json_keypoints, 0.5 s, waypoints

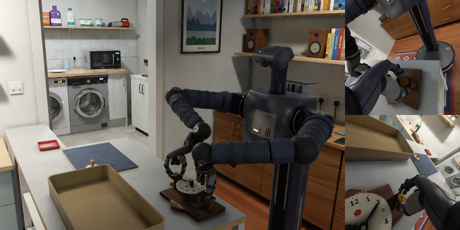R 521 -106 90, 0 1 -100, 58 -81 -1, 31, tips 15 24 124, 24 70 125, 6 69 126, -10 41 66, -22 39 60. L 511 101 91, 0 -1 -100, 75 66 -1, 31, tips 15 -24 125, 24 -69 125, 6 -70 125, -10 -40 66, -21 -39 60. Base. Camera 1220 914 666, -54 -81 -25, -83 55 1
{"right": {"points": [520.7, -107.7, 209.6, 505.6, -85.9, 89.8, 535.4, -127.1, 89.4], "thumb": [14.9, 23.8, 124.3], "index": [24.2, 69.8, 125.5], "middle": [5.8, 69.4, 125.8], "ring": [-10.3, 40.5, 65.9], "little": [-21.7, 38.7, 59.6]}, "left": {"points": [510.4, 101.7, 211.5, 529.7, 117.4, 91.3, 491.5, 83.7, 91.6], "thumb": [15.1, -23.6, 124.7], "index": [23.5, -69.4, 125.5], "middle": [6.0, -69.8, 125.3], "ring": [-9.7, -40.0, 66.1], "little": [-21.4, -39.0, 59.6]}, "base": [0.0, 0.0, 0.000]}

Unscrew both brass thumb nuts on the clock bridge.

{"right": {"points": [519.8, -107.9, 210.9, 514.1, -82.4, 91.0, 525.1, -132.1, 90.8], "thumb": [14.5, 24.1, 124.5], "index": [24.2, 69.0, 125.6], "middle": [5.8, 69.1, 125.9], "ring": [-10.3, 40.6, 65.3], "little": [-21.2, 39.1, 59.3]}, "left": {"points": [509.8, 99.8, 211.1, 534.9, 108.1, 91.3, 486.3, 92.2, 90.9], "thumb": [15.3, -23.8, 124.7], "index": [23.6, -68.6, 125.5], "middle": [6.0, -69.3, 125.2], "ring": [-9.7, -39.9, 65.9], "little": [-21.0, -39.1, 59.4]}}
